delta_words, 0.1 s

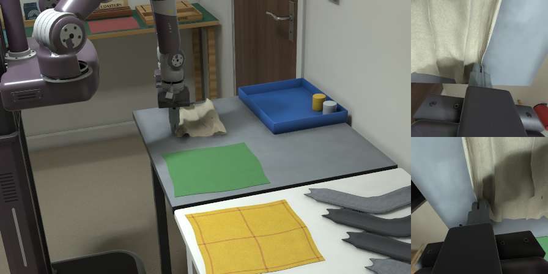R -131 744 1632, -3 100 0, 99 3 14, 2. L -151 745 1809, -2 100 0, -99 -2 -14, 2. Base. Camera 766, -2 43 90, 100 5 0

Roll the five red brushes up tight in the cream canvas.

R right 3 up 14 near 1 tipnear 1 tipleft 2 close 2 L right 1 up 14 near 2 tipleft 2 close 2 B500500500
